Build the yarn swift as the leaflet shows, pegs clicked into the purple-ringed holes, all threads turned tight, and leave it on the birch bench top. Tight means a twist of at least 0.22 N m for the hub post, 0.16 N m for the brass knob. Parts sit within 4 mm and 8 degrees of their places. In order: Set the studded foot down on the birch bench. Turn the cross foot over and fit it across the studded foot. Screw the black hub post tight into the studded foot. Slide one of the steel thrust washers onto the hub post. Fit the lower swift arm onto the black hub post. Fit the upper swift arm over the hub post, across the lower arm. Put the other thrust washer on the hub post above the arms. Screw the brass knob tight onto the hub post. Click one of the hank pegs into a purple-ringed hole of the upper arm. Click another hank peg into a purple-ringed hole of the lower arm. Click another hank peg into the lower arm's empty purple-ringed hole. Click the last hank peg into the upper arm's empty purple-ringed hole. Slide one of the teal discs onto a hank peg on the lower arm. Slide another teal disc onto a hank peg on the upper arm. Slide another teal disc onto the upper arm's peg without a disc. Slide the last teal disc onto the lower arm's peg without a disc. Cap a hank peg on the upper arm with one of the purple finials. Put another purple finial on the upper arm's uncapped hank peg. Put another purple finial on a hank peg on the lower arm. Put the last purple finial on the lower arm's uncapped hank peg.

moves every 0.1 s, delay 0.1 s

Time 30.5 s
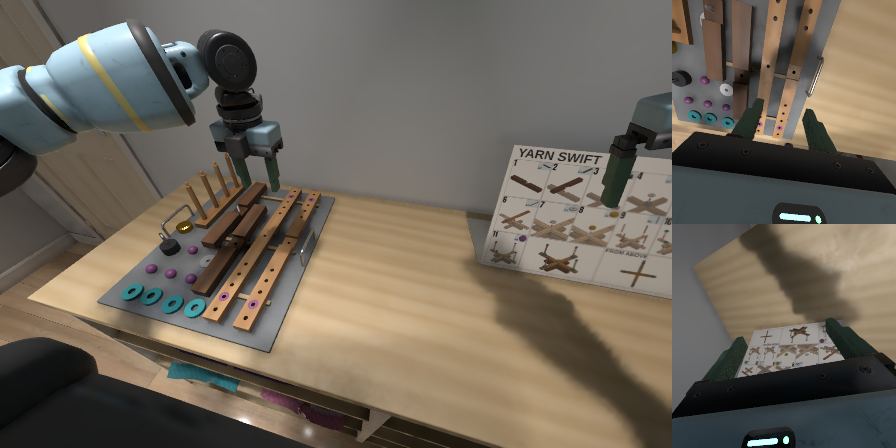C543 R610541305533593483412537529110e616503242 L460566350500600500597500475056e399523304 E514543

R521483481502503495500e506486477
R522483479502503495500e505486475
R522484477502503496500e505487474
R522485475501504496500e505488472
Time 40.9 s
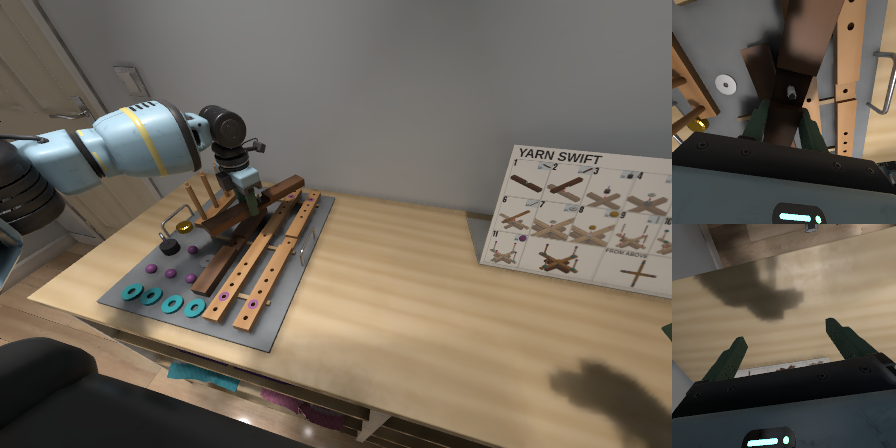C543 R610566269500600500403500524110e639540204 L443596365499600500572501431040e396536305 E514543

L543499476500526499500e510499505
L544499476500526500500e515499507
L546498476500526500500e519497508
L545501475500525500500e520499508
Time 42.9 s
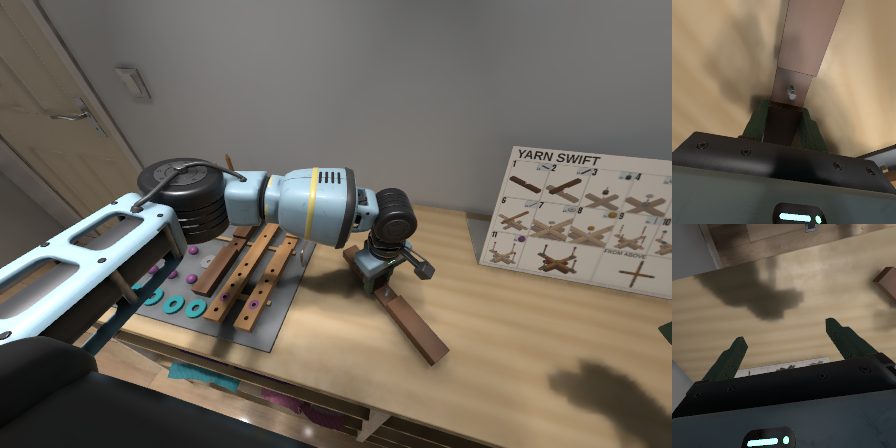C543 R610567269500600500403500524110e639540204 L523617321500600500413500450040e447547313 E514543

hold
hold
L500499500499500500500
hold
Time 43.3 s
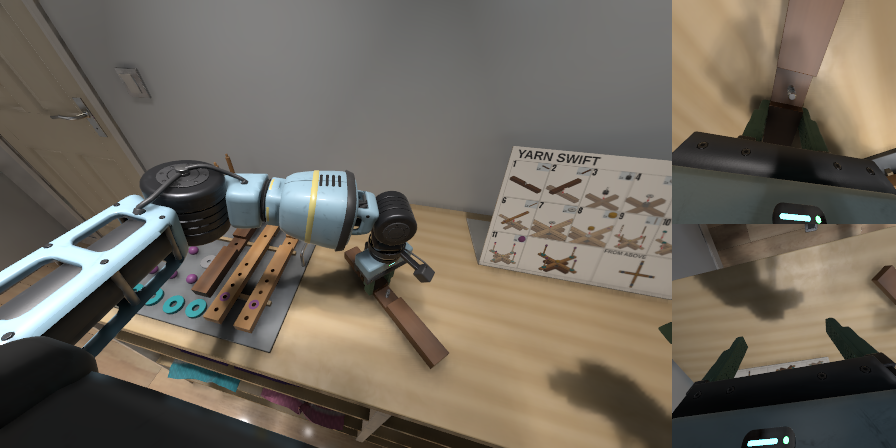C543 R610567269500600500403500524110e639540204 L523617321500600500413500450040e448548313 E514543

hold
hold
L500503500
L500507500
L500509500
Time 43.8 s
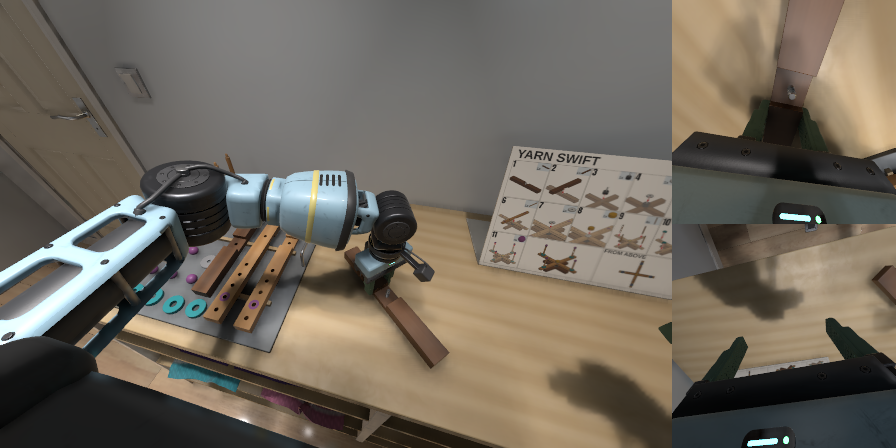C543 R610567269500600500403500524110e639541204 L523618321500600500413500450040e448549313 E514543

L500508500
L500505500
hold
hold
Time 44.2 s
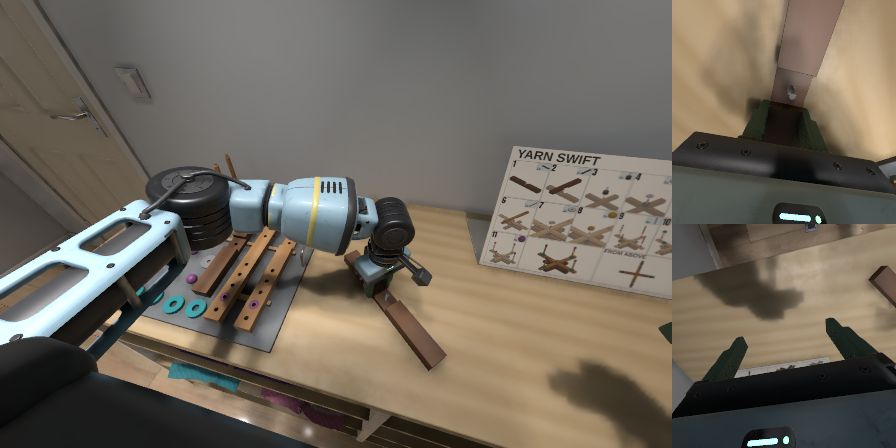C543 R610567269500600500403500524110e639540204 L523621321500600500413500450040e448550313 E514543

L500501500500500500516
hold
hold
hold
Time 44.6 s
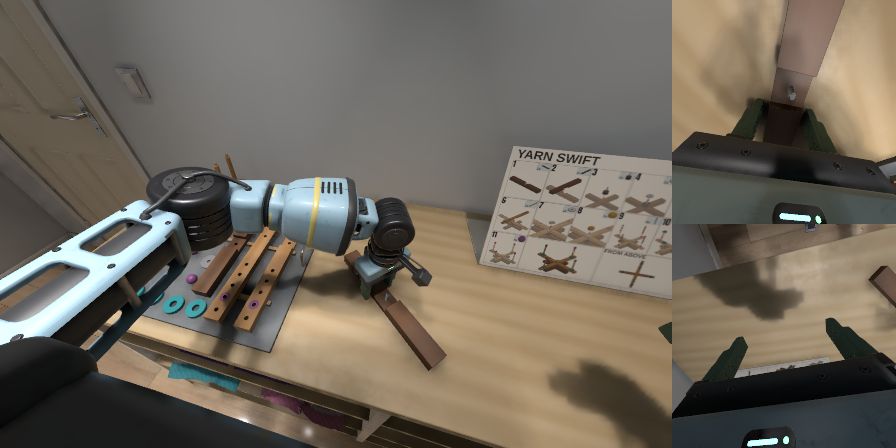C543 R610567269500600500403500524110e639540204 L523621321500600499413500450056e448550313 E514543

hold
L500500500
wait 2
L499486500
L496474501500501500500
L481472505500505499500e478482504
L463478509499509500500e462484504
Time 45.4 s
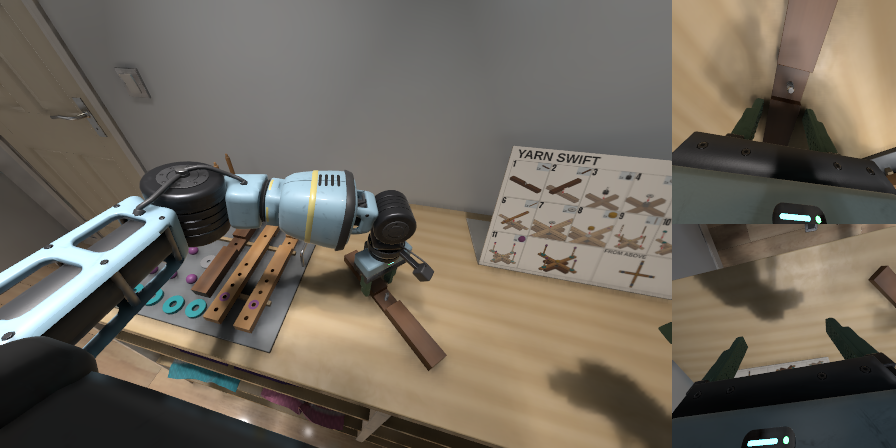C543 R610567269500600500403500524110e639541204 L521614321500600500413500452056e444545314 E514543

L452482512498511500500e453488502
L449485513498512499500e451491499
L448487513498513499500
L448488512498513500500
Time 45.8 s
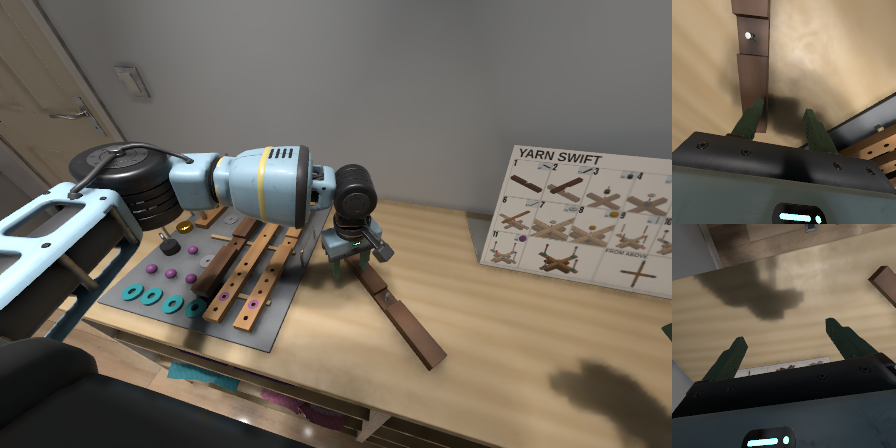C543 R610566269500600500403500524110e639540204 L504607325501600498406500465056e428541314 E514543

L447489513499512500500
L448491513499512500500e456496487
L447493513498513501500e459494485
L447495513498513501500e462498484
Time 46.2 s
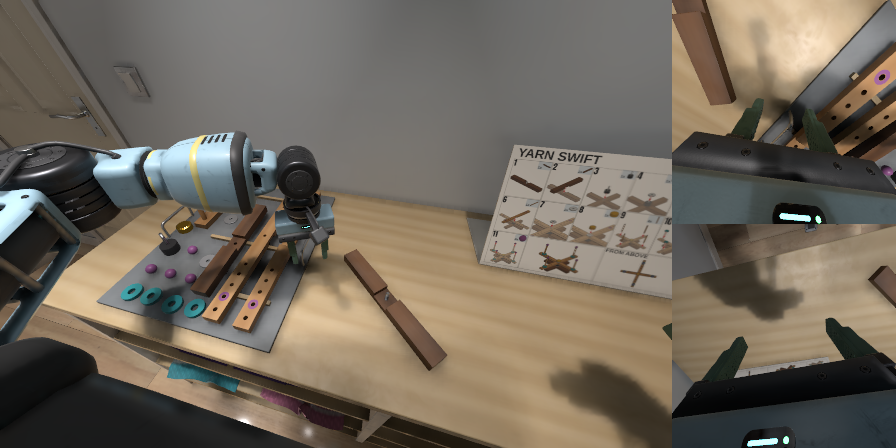C543 R610566269500600500403500524110e639540204 L478602332502600495401501485056e403539308 E514543

L446498514498512500500e464501483
L446500514498512500500e467501482
L446501514499513501500e469501481
L446503513499513501500e473502482
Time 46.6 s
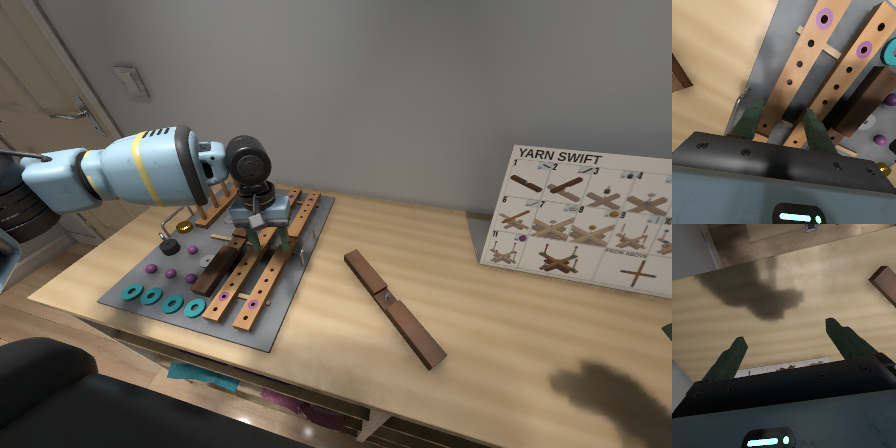C543 R610566269500600500403500524110e639540204 L458601337501600492400501501056e392539303 E514543

L448504513498512501500e478503484
L452502513498511500500e481501485
L462502510499509500500
L475502506500506501500
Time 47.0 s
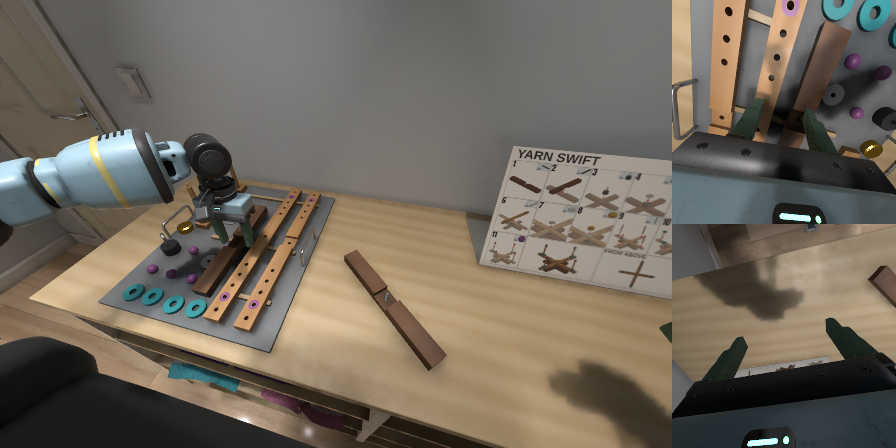C543 R610567269500600500403500524110e639541204 L434603343499599489402501521056e380541294 E514543

L488500503500503501500
hold
L500500500
hold
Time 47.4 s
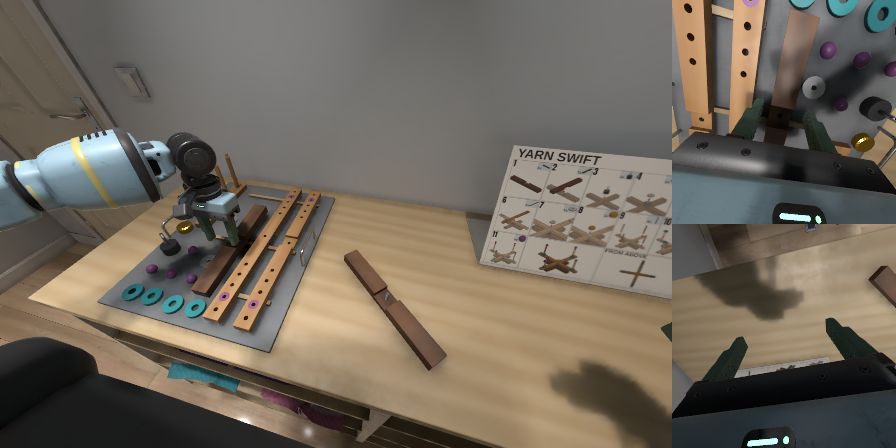C543 R610567269500600500403500524110e639540204 L429603345497599489403500525056e379541294 E514543

hold
L500510499
L499520499499501500500
L498524498
L499521498
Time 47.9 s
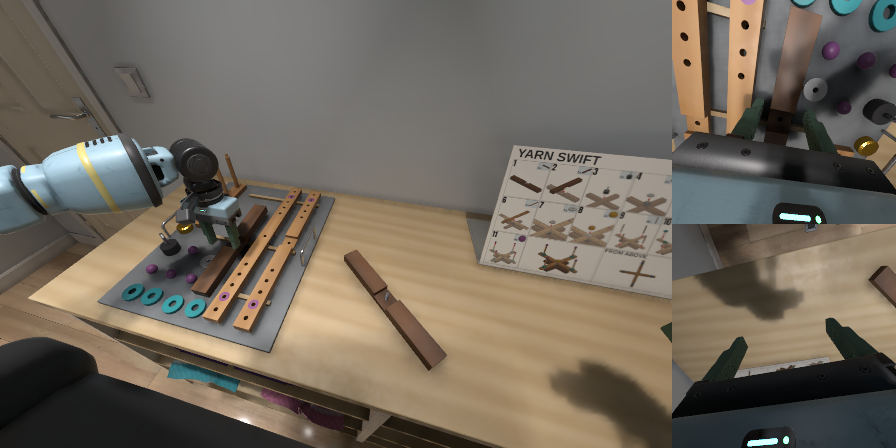C543 R610567269500600500403500524110e639540204 L428608344497599489403500526056e379543294 E514543

L499519497
L500516498
L500510499
hold
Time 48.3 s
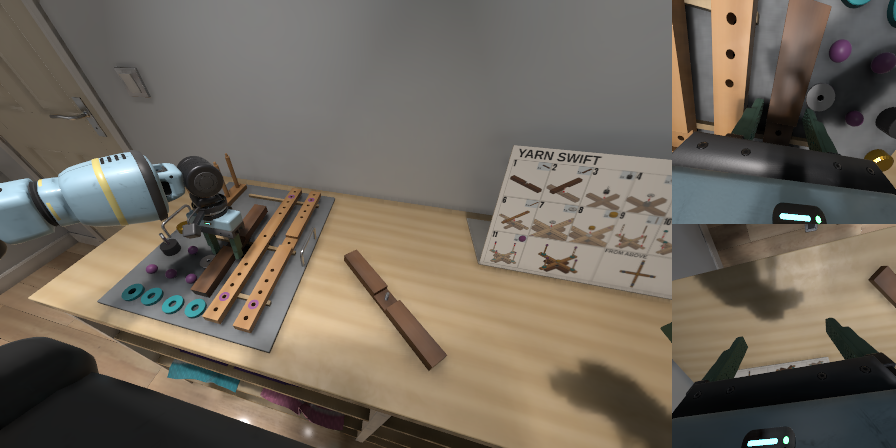C543 R610567269500600500403500524110e639540204 L428615343497599488403500526056e379545294 E514543

hold
L500500500500500500460
L500500500500500500460
L500500500500500500460
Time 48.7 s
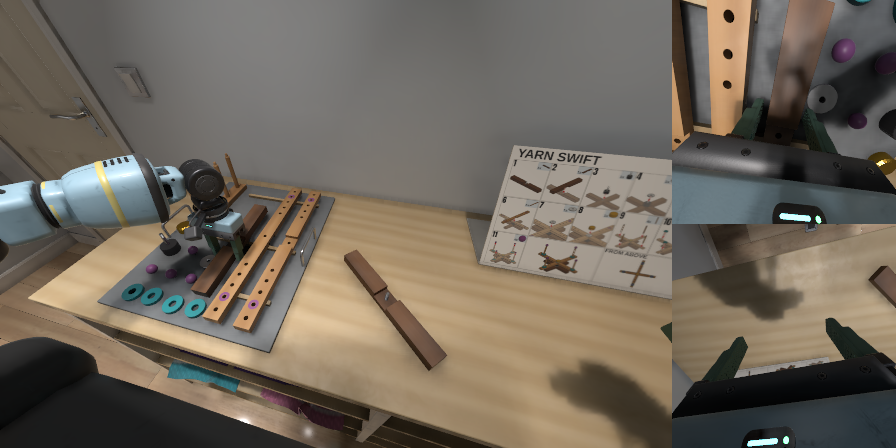C543 R610567269500600500403500524110e639540204 L428616343497599489403500526043e379546294 E514543

L500500500500500500460
hold
hold
R486499507502502507460 L500485499
R470498515504504516460 L504470498499500499500e498487498
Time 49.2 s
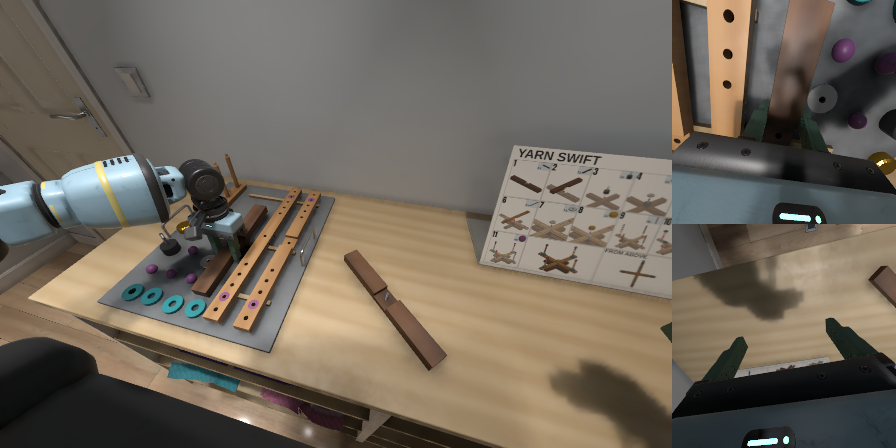C543 R608566270496600501403496525108e639540205 L428614343497599488403500526040e379545294 E514543

R455498522507506525460 L522465492498502491500e498488498
R446497527509507532463 L541469484495505482500e499495499
R441495531511508535500 L551472478493507477500e500499500
R439492532513508535500 L555472477492507475500e502501502
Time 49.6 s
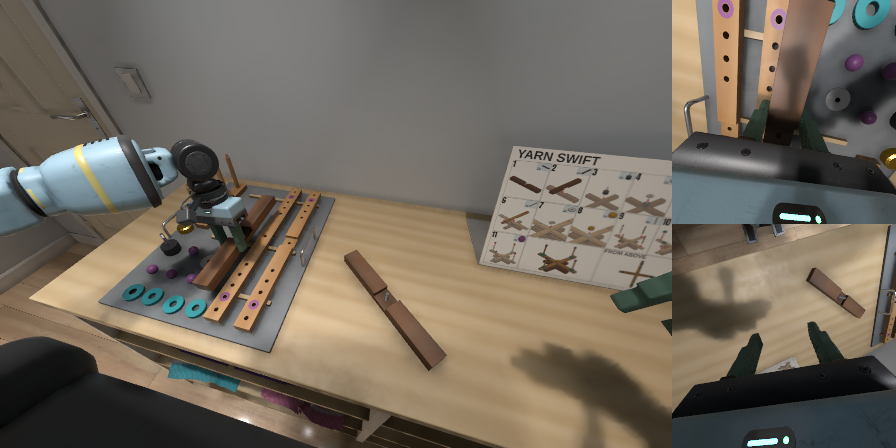C543 R590566280461591513414459530058e639542207 L440602338514598483406518530040e378542293 E514543

R440491532514508534500 L555472476491507475500e504503504
R441491532515509535500 L556472476490507475500e507505506
R442490532516509535500 L556470476490507475500e511507509
R445488532517509533500 L555470476490507475500e513509510
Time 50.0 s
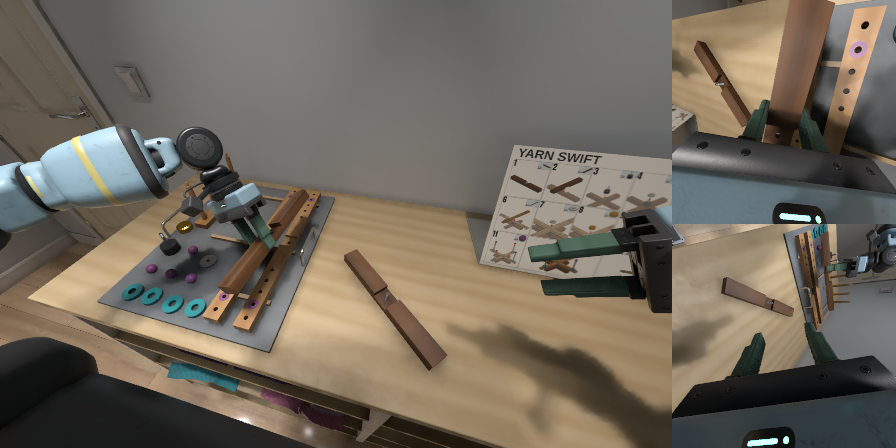C543 R565562295427557537449418526056e639547208 L464590328544583467423554533040e381543295 E514543

R447489531517508531500 L554471476489507476500e515513511
R451489528517508529500 L554470476488507476500e520524513
R464492521514506522500 L554470476487507476500e525537513
R478494513510505515500 L553469476486506476500e531547511
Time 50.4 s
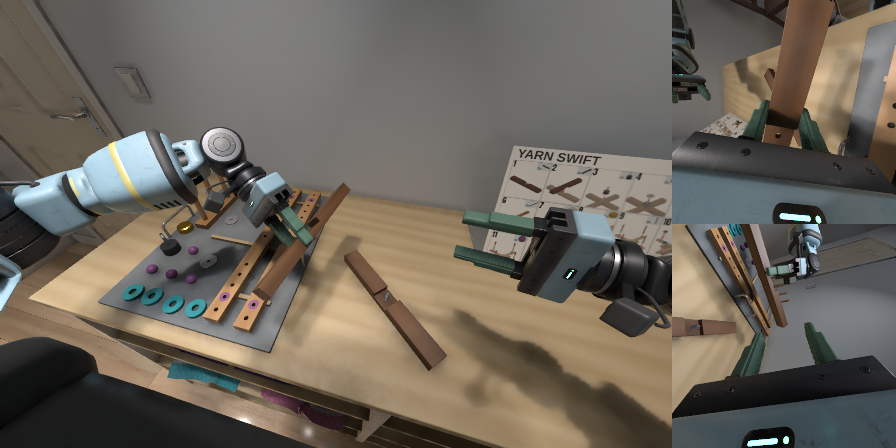C543 R543558307417512555490401507056e636558216 L486577317564557449450582529040e387549300 E514543

R489496506505503508500 L552468476486506477500e538552509
L550469476486507478500e546554505
R500500500 L547470478486506479500e551552501
L542472481487505481500e552547496
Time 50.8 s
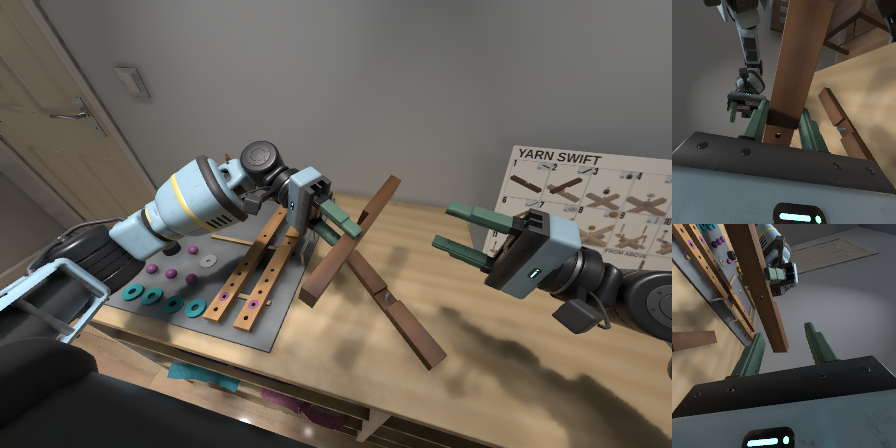C543 R539556310418500558500400500056e634565220 L511562306572518433486598511040e409576304 E514543

L530480486490504487500e543536494
L518487491494503492500e529522494
L508494496497501496500e514511496
hold
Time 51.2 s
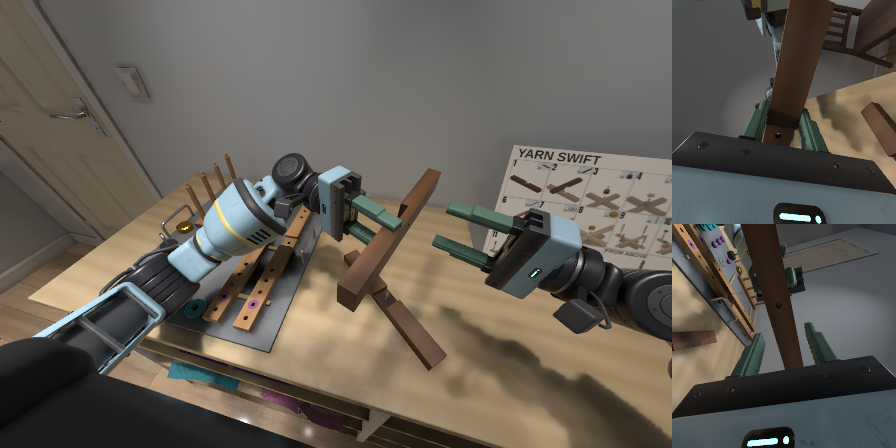C543 R539556310418500558500400500056e634565221 L520556302570500429499600500040e422586302 E514543

hold
hold
hold
R492501507500501500500
R484501515500502500500
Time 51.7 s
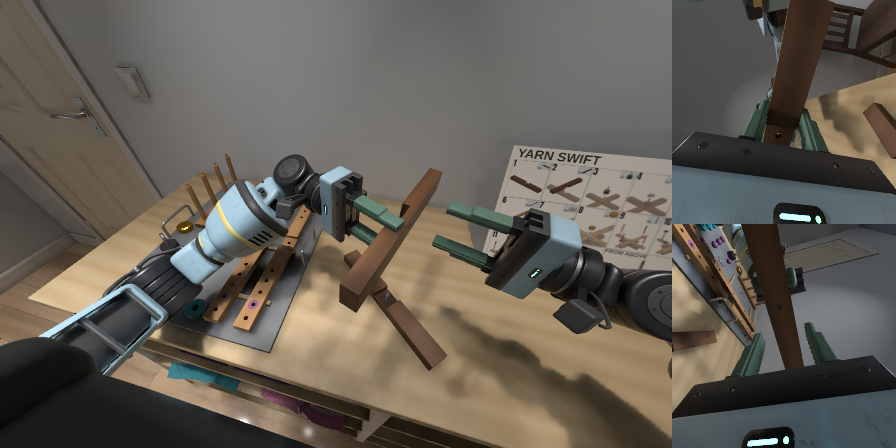C543 R539557310419500558500400500056e633564222 L520556302570500429500600500040e423587301 E514543

R481501517
R483501514
R485501511
R486500510
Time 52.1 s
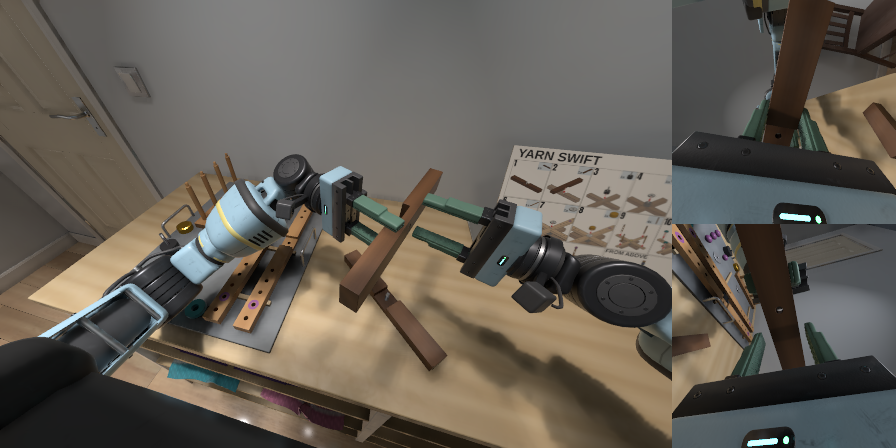C543 R532557316419500559500400500056e632560230 L520556302570500429500600500040e423586301 E514543

R491500506
hold
hold
R501500500
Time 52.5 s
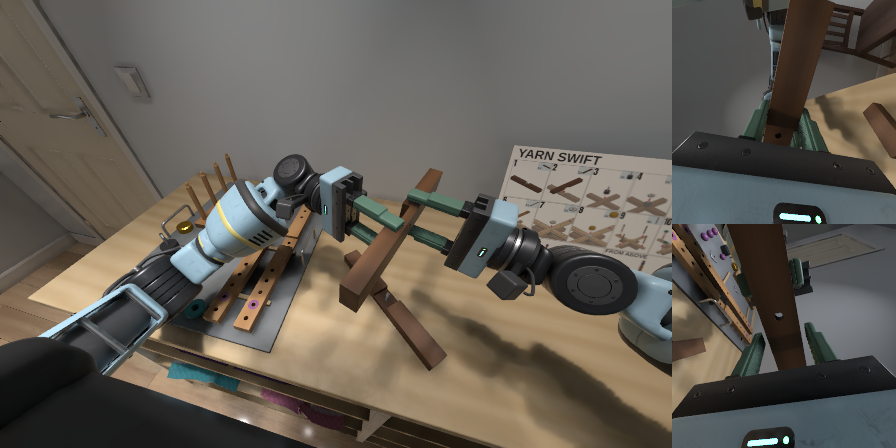C543 R528557319419500559500400500056e630555236 L520556302570500429500600500040e423586301 E514543

R500500500500500500460
R500500500500500500460
R500499500500500500460
R500500500500500500460 L500499500500500499500
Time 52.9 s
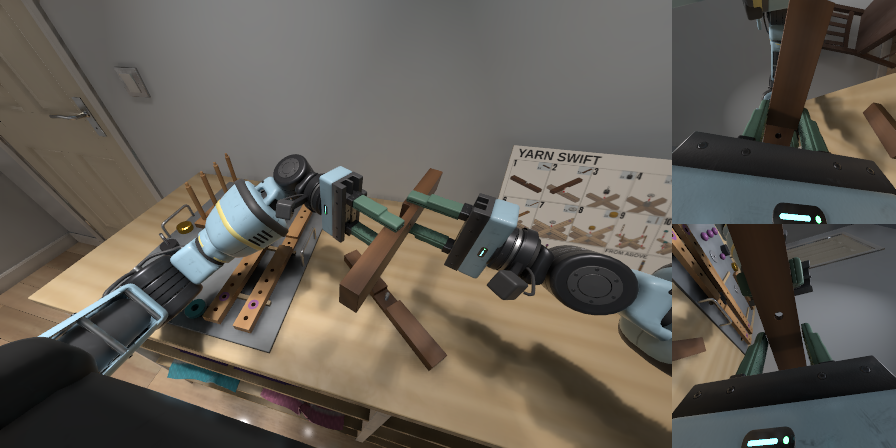C543 R528557319419500559500400500040e630555236 L520556302570500429499600500040e423587301 E514543

R500501500
hold
hold
hold
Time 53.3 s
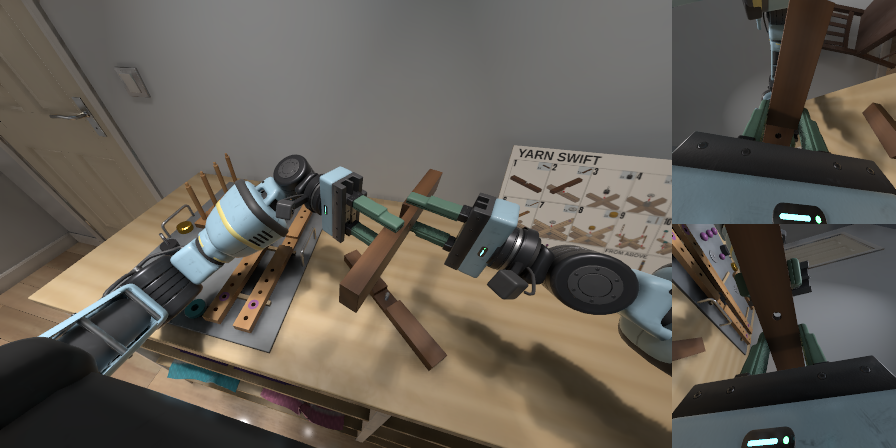C543 R528557319419500559500400500040e630555236 L520556302570500429499600500040e423587301 E514543

L500499499500500499516
hold
hold
hold
hold
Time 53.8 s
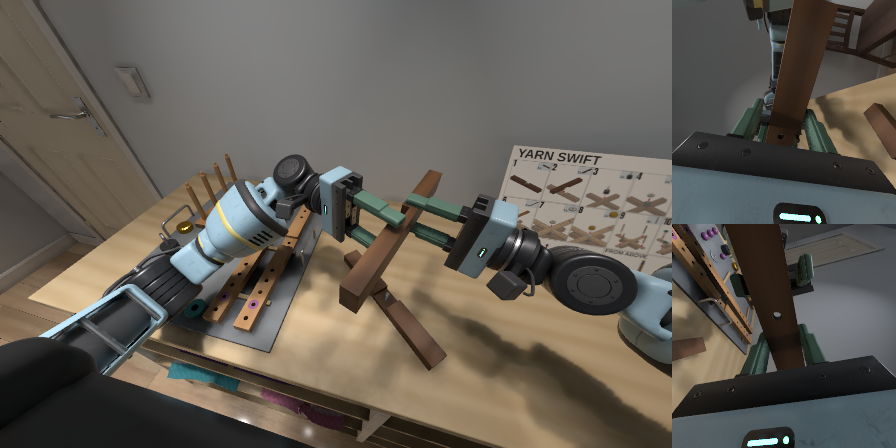C543 R528557319419500559500400500040e630555236 L520556301570500429500600500056e423587301 E514543

hold
R506501493499498499500 L489500511e501503498
R512505488498495498500 L477501522501498501500e495503497
R509510488497489494500 L470502527502490503500e475500495
R501511491495482491500 L467502526504481505500e454496490
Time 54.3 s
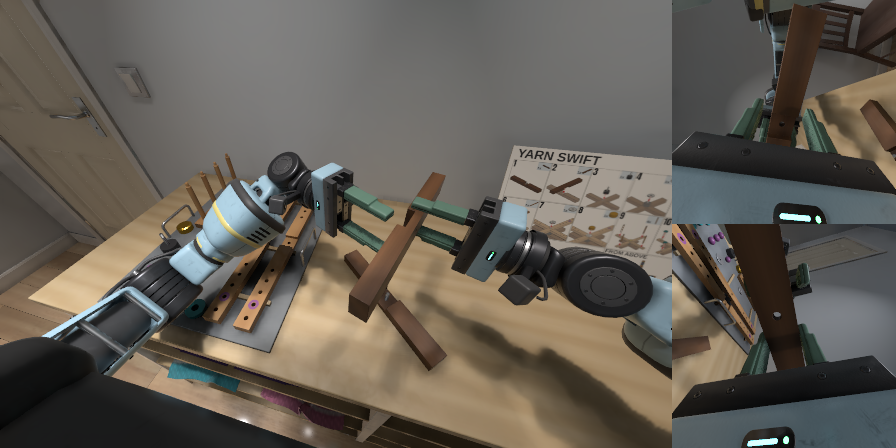C543 R531558317417503556498400501040e631562232 L515556306571500430500600500056e422588300 E514543

R495512493495479489500 L463503525506470509500
R493513494496478489500 L462503523506463512500
R494514493497478488500e487496526 L461503521505461513500
R495515493497478487500e486491528 L461503521503460513500
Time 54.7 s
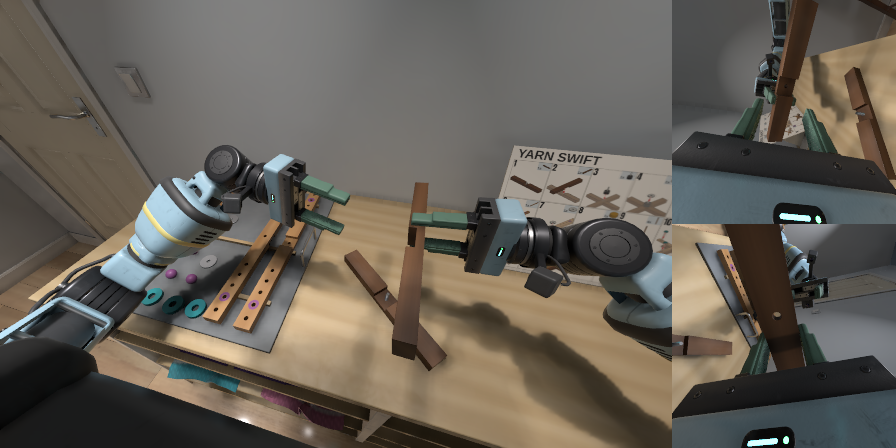C543 R530565313406521526480402505040e625569239 L499558318594518471483598505056e389582290 E514543

R496515494498480488500e485491527 L461503520500462513500
R496514495499481489500 L462503518498465512500
R497513496500481489500 L462503517497466511500
R497513496501482489500 L462502516496466511500
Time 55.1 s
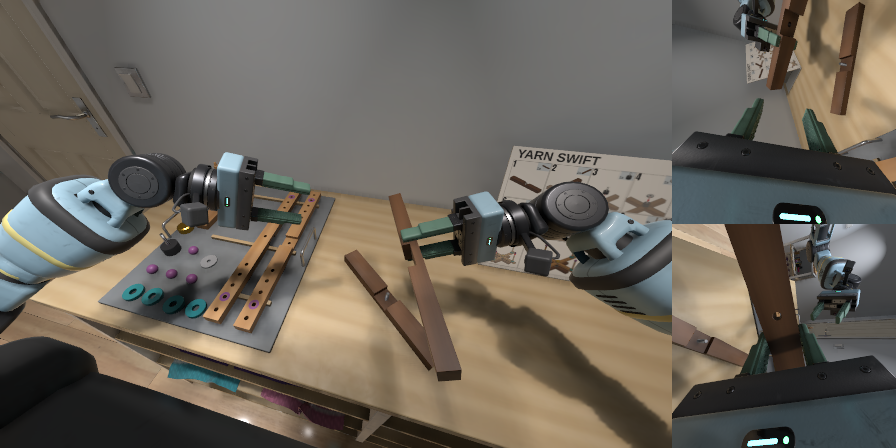C543 R528571311407536499464407500040e620566248 L484559326592535518466594493056e371568280 E514543

R497514496502482488500 L460504516494466511500e486480487
R498514496503480488500 L456505518492463510500
R499515496504479488500 L454507518490460509500
R499514496505479488500 L452507516489459508500
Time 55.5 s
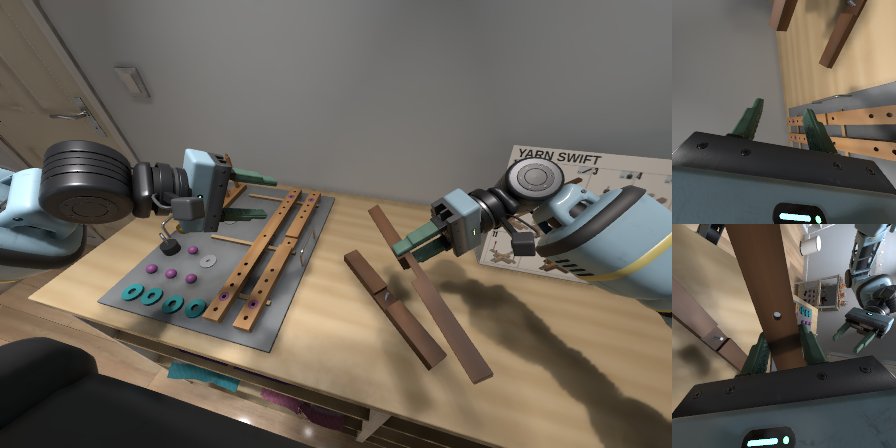C543 R527576309418551475451414485040e611562259 L466561333565551556461586467056e363557273 E514543

R499515497506479488500e476486521 L453511514487459507500
R499515498507478489500e476485520 L453514513486459505500
R499515498507478490500 L454516511485459503500
R499515498508479490500 L456519508485460501500
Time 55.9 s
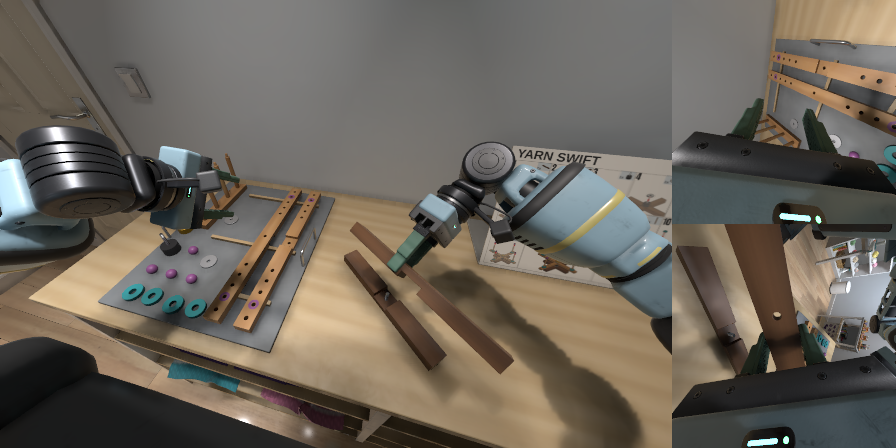C543 R526583307439566456447425461040e601557268 L446565339519567572484574435056e368558279 E514543

R499513499509479491500 L458521507485459499500e512498515
R500514500510479492500 L460524505485460497500e505487509
R500514500511478493500e483490509 L461524505485460495500e500482506
R499515500511478493500e486485508 L462524504487460493500e498484502
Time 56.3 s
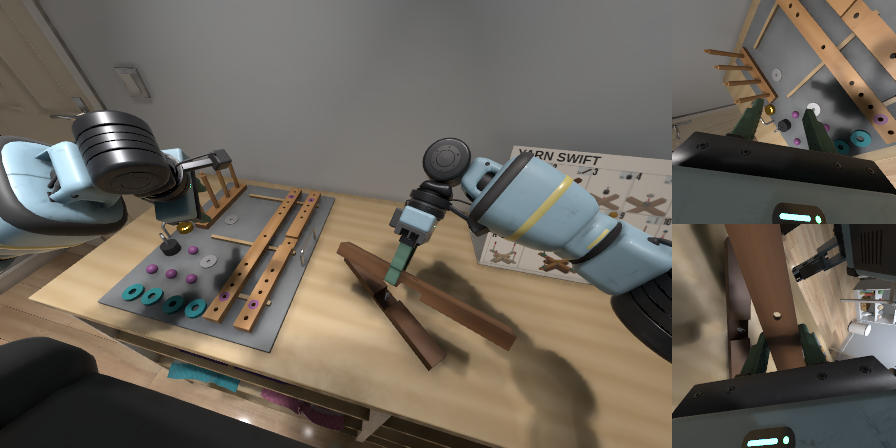C543 R526590307468581450456441432040e590553275 L426575343478583551534556425056e372555285 E514543

R499513501511479494500e488485507 L464523504489460491500e497487499
R498513501511479496500e490491505 L465524504490460489500e497493497
R498514502512479497500 L466524505492460487500
R498514503513478497500 L467524505494460487500
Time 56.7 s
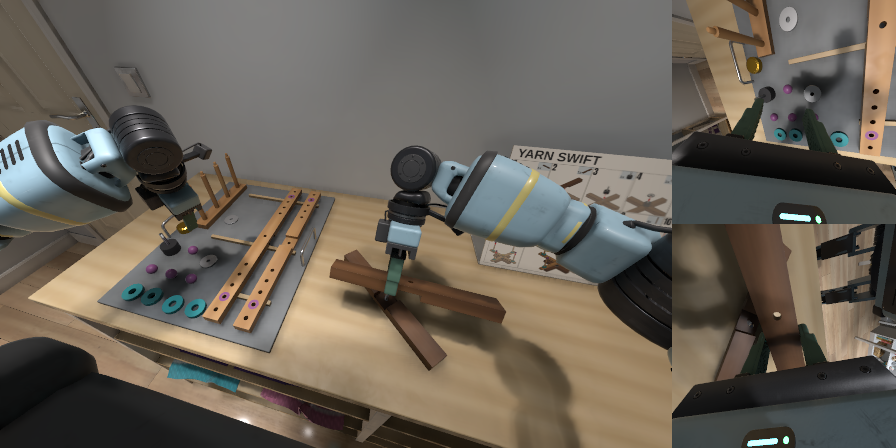C543 R525596307490590458478457412040e586549277 L410585345469593519580537452056e370552284 E514543

R497513502512478498500 L468523506496461486500
R496512502512479500500 L469523507498461485500
R496513503512479501500 L469523508500461486500
R496513503512478502500 L470521509502462487500
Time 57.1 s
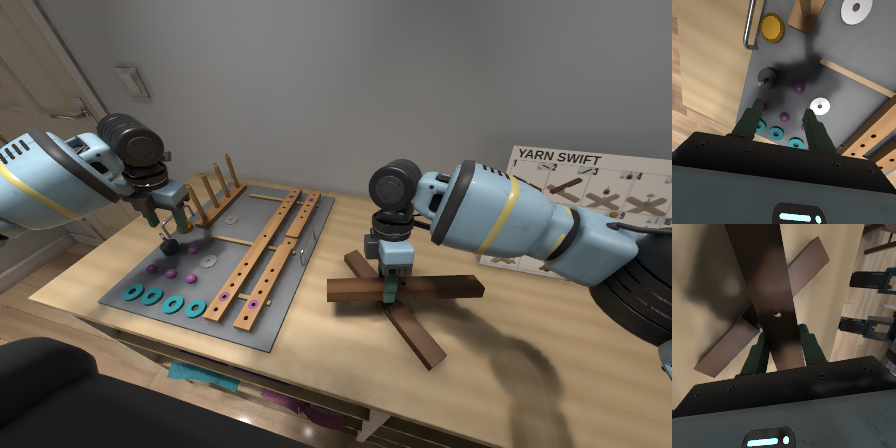C543 R524601308502596473504473404040e585549278 L398594347482598500598518499056e369554282 E514543

R495512503512479503500e506500498 L475518508504467489500
R495512502512479504500 L482513506504477492500
R495510502511481504500 L489507504503487496500
R496508501508486503500 L496503502501494498500
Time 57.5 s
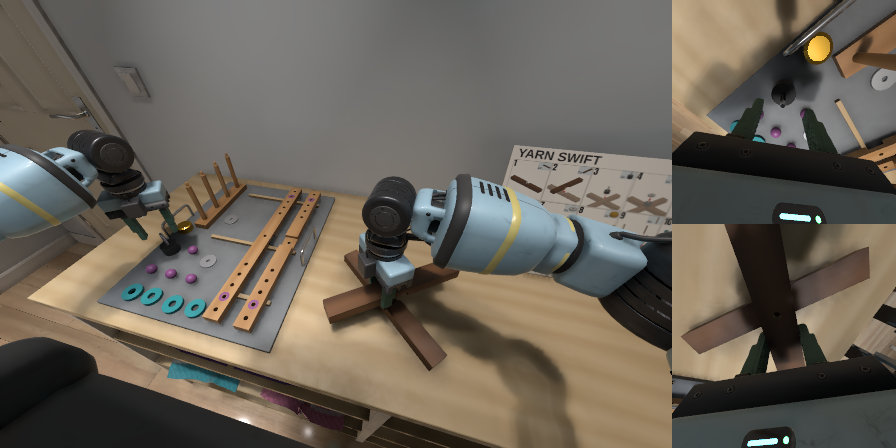C543 R522607309503600494540493409040e588550276 L386602351499600500588501547056e365554277 E514543

R498505501504491502500
R499502501502496501500 L500500500
hold
R500500500500500500500
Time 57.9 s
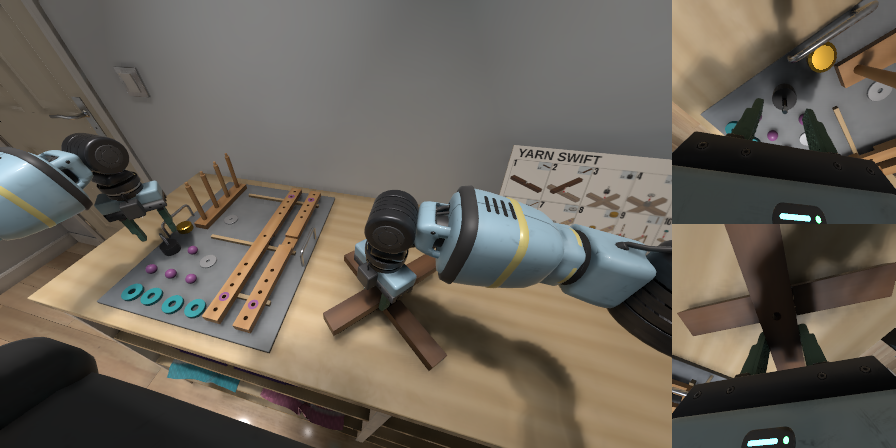C543 R521609310501600500550500414040e589551276 L386602351500600500587500550056e365555277 E514543

hold
hold
R500507499500501500500
R500514498500502499500
R500514498
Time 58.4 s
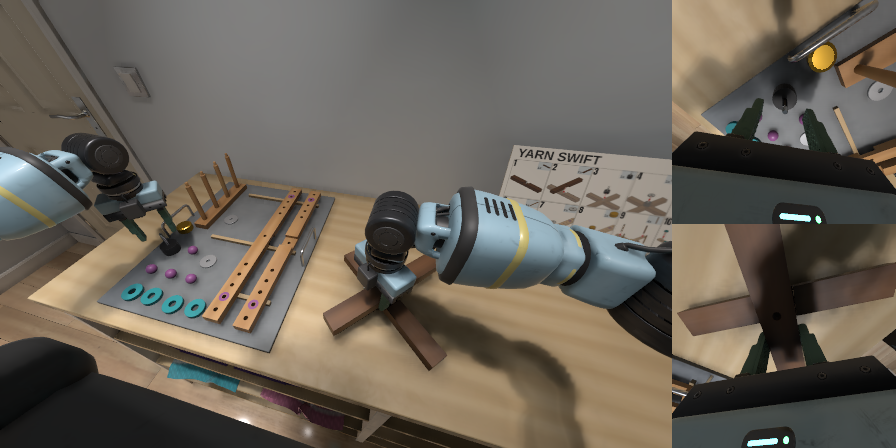C543 R521611310500600500550500413040e589552276 L386602351500600500587500550056e365555277 E514543

R500509499
R500505500
hold
R500500500
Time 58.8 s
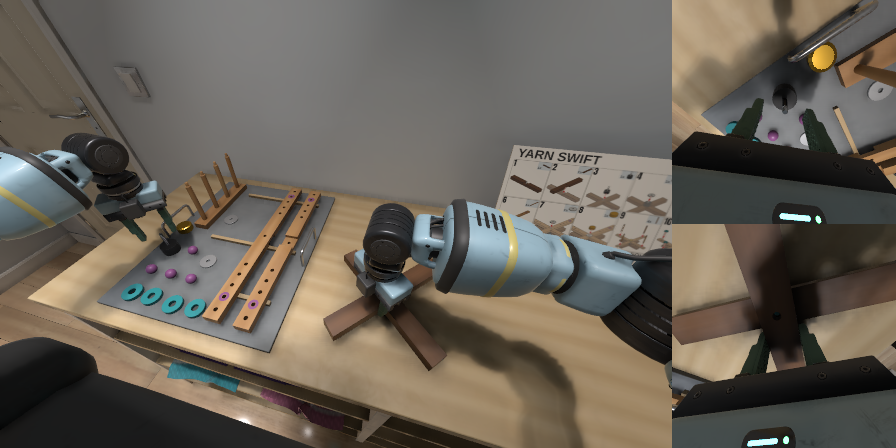C543 R521615309501600500549500413040e589554275 L386602351500600500587500550056e365555277 E514543

hold
hold
R500503500
R500507500
R500508500500501500500
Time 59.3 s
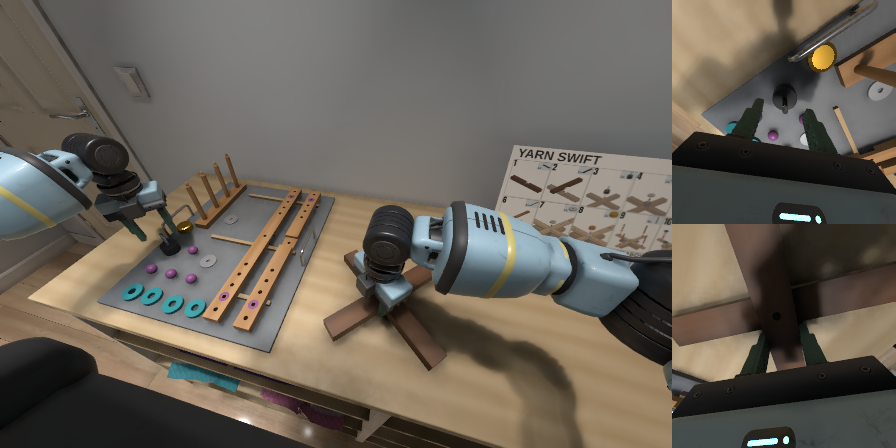C543 R521616309501600500549500413040e589555275 L386602351500600500587500550056e365554277 E514543

R500505500
R500502500
R500501500
hold
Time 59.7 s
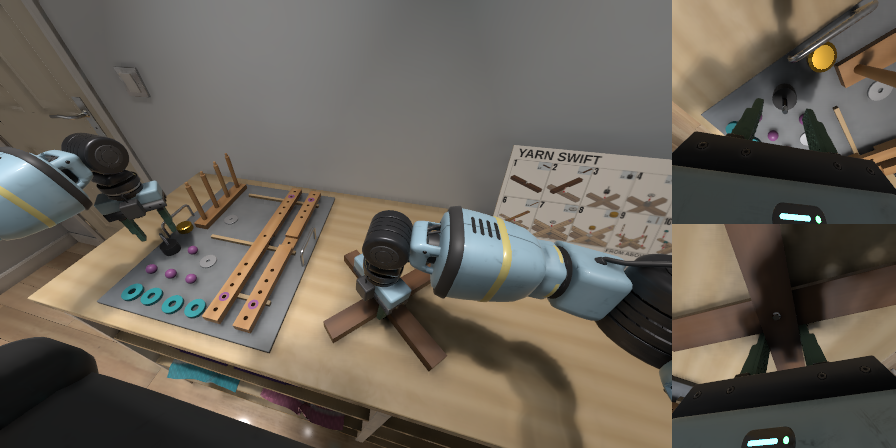C543 R521619309501600500548500412040e589556275 L386602351500600500587500550056e365555277 E514543

hold
hold
R500504500
R500507500
R500506500
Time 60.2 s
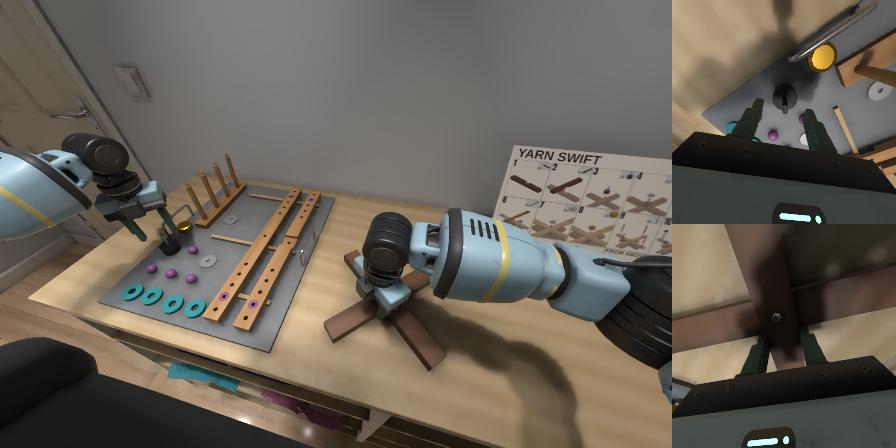C543 R521620309501600500548500412040e589557275 L386602351500600500587500550056e365555277 E514543

hold
hold
hold
R500502500500500499516
hold
